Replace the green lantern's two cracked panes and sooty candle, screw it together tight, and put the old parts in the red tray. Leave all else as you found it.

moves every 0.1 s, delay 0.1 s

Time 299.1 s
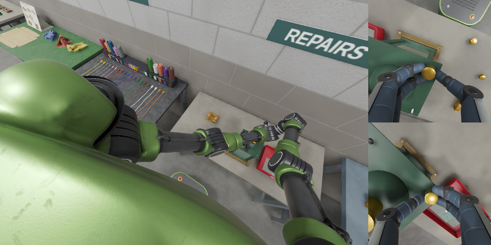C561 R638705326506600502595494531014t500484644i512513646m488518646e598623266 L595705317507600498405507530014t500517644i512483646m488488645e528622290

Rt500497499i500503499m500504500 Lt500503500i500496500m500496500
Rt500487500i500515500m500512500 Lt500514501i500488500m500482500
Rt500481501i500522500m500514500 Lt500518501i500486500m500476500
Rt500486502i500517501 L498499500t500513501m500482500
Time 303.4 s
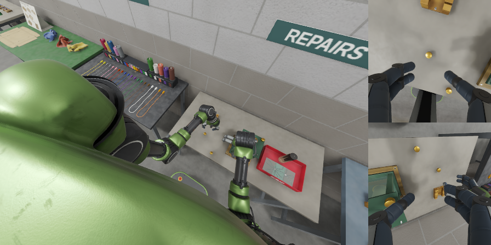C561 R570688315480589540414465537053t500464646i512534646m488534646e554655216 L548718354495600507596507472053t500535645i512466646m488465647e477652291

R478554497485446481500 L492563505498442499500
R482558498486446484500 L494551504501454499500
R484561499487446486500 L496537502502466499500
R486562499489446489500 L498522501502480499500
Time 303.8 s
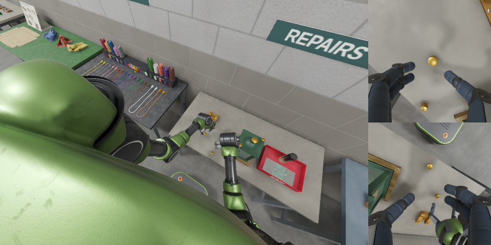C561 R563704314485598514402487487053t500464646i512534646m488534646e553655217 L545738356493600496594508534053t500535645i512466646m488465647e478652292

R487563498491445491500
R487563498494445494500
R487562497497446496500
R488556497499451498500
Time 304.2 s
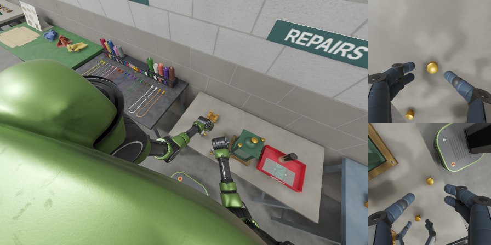C561 R558726313494600495428492431053t500464646i512534646m488534646e553655218 L545744357495600496587506550053t500535645i512466646m488465647e479651292

R490549497501457499500
R492538498502467500500
R495527498502476501500
R497516499502485501500
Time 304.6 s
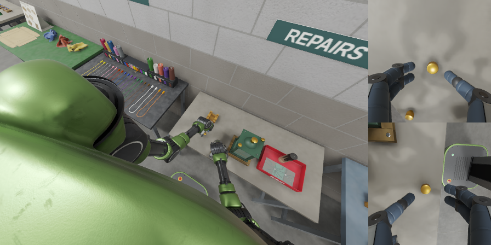C561 R556739313498600492461492408053t500464646i512534646m488534646e553655218 L545744357495600496587506550053t500535645i512466646m488465647e479651292

hold
R499503499501497500500
hold
hold
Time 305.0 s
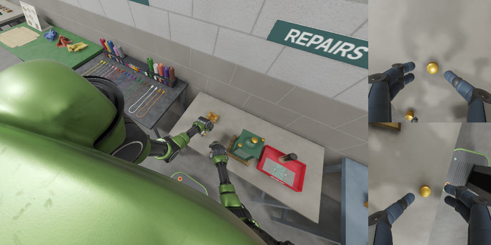C561 R555743313498600494474493404053t500464646i512534646m488534646e553655218 L545744357495600496587506549053t500535645i512466646m488465647e479651292

hold
R499499499
hold
hold
R500499498 L500499498
L500499498500499500500
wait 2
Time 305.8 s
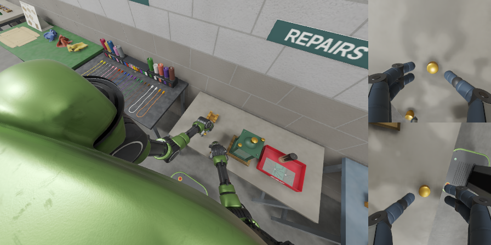C561 R555744312498600494474493404053t500464646i512534646m488534646e553655218 L545744357495600496587506550053t500535645i512466646m488465647e479651292

hold
hold
R501506505500502500500t500509500i500492501m500492501 L502506502500502501500t500492500i500508500m500508500
R502512509499504500500t500512500i500489501m500488501 L504512503501504501500t500489500i500512500m500512500
R502517509499505500500t500512500i500488500m500488500 L505516504t500489500m500512500
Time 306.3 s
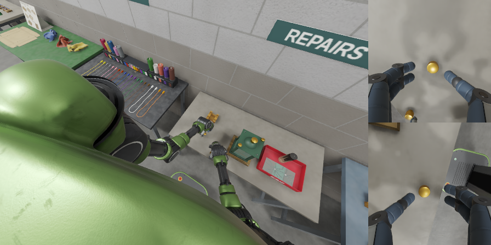C561 R555744312498600494473493404050t500466646i512533646m488533646e553655218 L545744357494600496586507550050t500534645i512467646m488466647e479651292

R501517506t500513500i500487500m500487500 L503517503t500489500i500511500m500512500
R500513502t500503499i500497499m500497499 L501513501500501500500t500497500i500501500m500501500
R500509500t500507498i500494499m500494499 L500508499t500496499i500503499m500503499
Rt500502500i500498500m500499500 Lt500498500i500503500m500504500
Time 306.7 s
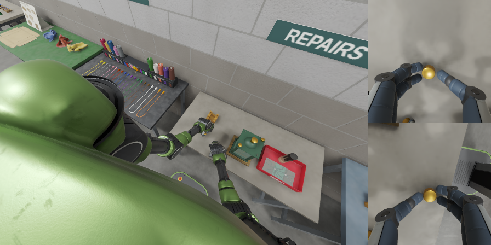C561 R556749314498600493469492405022t500480646i512519647m488519647e553655223 L546749357494600497588507547025t500521645i512479646m488479647e483649295

Rt500506499i500495499m500495499 Lt500496501
Rt500509497i500493498m500493498 L500500499t500497501i500503501m500504500
Rt500512496i500491497m500490497 Lt500499500i500501500m500501500
Rt500510496 Lt500495498i500504499m500505499
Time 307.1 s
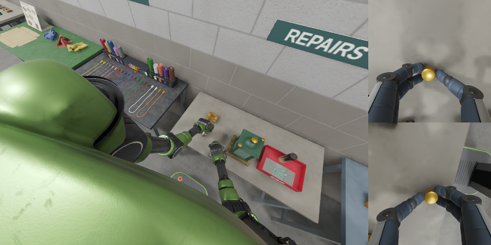C561 R556750315498600493469493405016t500483645i512517646m488517646e553655225 L546750358494600497588507547019t500518646i512482646m488483647e483649296

Rt500510496i500492497m500490497 Lt500491496i500507497m500508497
Lt500488495i500510497m500511496
hold
hold
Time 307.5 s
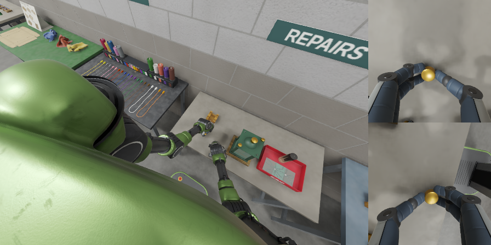C561 R556750315498600493469493405014t500485644i512516646m488517646e553655224 L546750357494600497588507547015t500516644i512484646m488484646e483649296

hold
Li500508497
R500498500 L500498499
R500492500 L499492500
R500484502 L499484501
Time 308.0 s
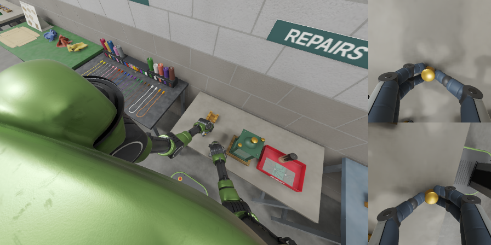C561 R556750315498600493469492405014t500485644i512516646m488517646e553655224 L546750358494600497588507547015t500516644i512484646m488485646e483649296

R501474508 L498474506500499500500
R503465516 L497466512500497500500
R506454525 L496456519500495500500
R508446533 L496447526500494500500
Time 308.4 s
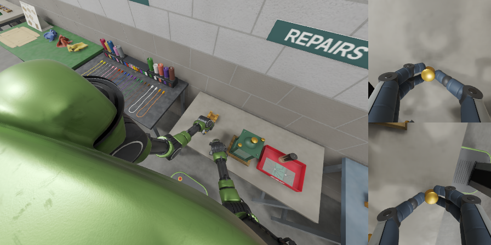C561 R556743318498600493469493405014t500485644i512516646m488517646e553655224 L546743360494600497587507548015t500516644i512484646m488485646e481650295

R509441537 L495441531500494500500
R510439539 L494438532500493501500
R510438539 L494437533500493501500
R510438539 L494437532500493501500
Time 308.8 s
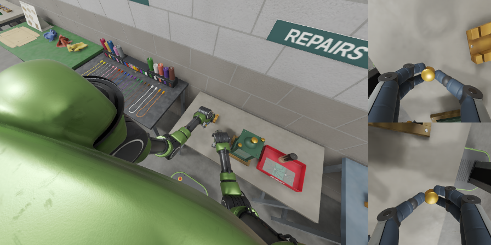C561 R559725329498600493469493405014t500485644i512516646m488517646e553654229 L544726369494600496584507554015t500516644i512484646m488485646e479650295

R510438538500501500500 L494437532500493500500
R510438538 L494437532500493500500
R509438539 L494437532500493500500t500491497
R509438539 L494437533500493500500
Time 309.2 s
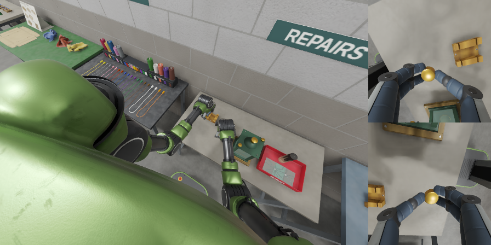C561 R562707341498600493468493405014t500485644i512516646m488517646e554651240 L543707379494600496580507560015t500516644i512484646m488485646e480649299

R509442536 L494442530500493500500
R508448532 L495448526500494500500
R507459524 L496459520
R505470517 L497469514500497501500
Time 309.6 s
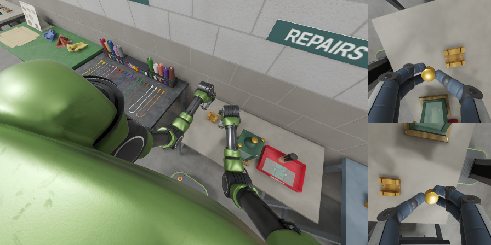C561 R565690352498600493468493405014t500485644i512516646m488517646e555646252 L541690388495600495575507565015t500516644i512484646m488485646e483646306

R503481510m500489496 L498481508
hold
hold
hold
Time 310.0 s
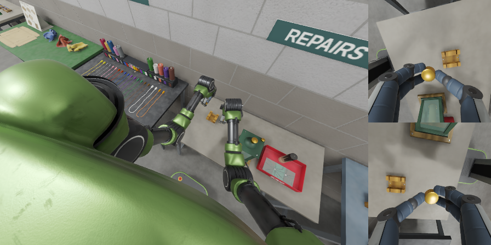C561 R565684355498600493468493405014t500485644i512516646m488517646e556644257 L540684391494600495574507567015t500516644i512484646m488485646e485644310

hold
hold
hold
L501499498
R501500498
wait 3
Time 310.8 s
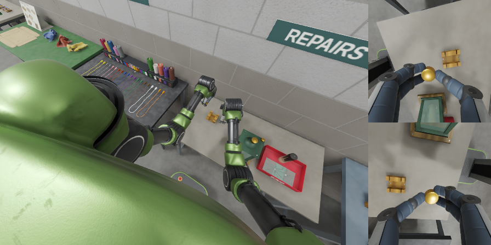C561 R566684355498600493468493405014t500485644i512516646m488517646e556643257 L540684391494600495574508567015t500516644i512484646m488485646e485643310

L500499498
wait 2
B500498496
B499494485
B497488468
B495481452
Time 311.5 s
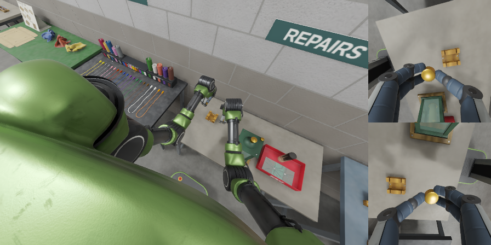C562 R566684355498600493468492405014t500485644i512516646m488517646e557643257 L541684390494600495574507567015t500516644i512484646m488485646e486643309

L504497496501500500500 B494476439
B493473431
L502498497 B492472428
B492472430
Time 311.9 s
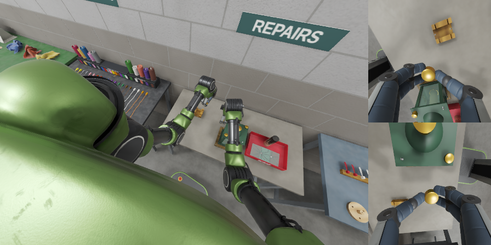C562 R566684355498600493468492405014t500485644i512516646m488517646e556644256 L541684390494600495574507567015t500516644i512484646m488485646e485644309

B494475437
B495480448
B496486463
B498493480
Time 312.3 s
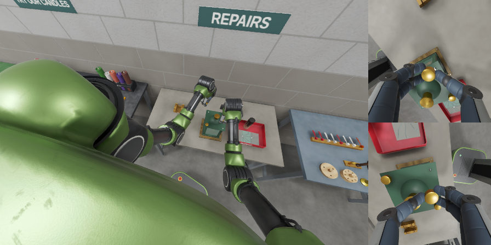C561 R565684356497600493468493405014t500485644i512516646m488517646e554644258 L540684391494600496574507567015t500516644i512484646m488485646e483644310

hold
hold
hold
hold
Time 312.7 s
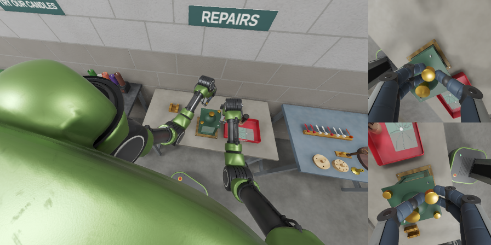C561 R566684356497600493468493405014t500485644i512516646m488517646e555643258 L540684391494600496574507567015t500516644i512484646m488485646e484644310

hold
hold
hold
hold
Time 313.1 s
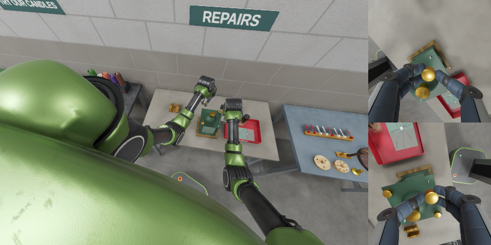C561 R566684355498600493468493405014t500485644i512516646m488517646e556644258 L541684391495600496574507567015t500516644i512484646m488485646e484644310

hold
R499502500 L499502500
R498513499 L498513500
R497525499 L497526500500499500500
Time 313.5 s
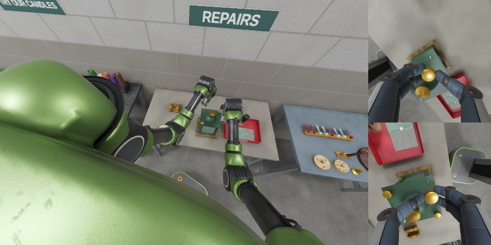C561 R566684355498600493468493405014t500485644i512516646m488517646e556644257 L541684391495600496574507567015t500516644i512484646m488485646e485644309

R497531499 L496532500
R497529499 L496530500
R498520499 L497520500
hold
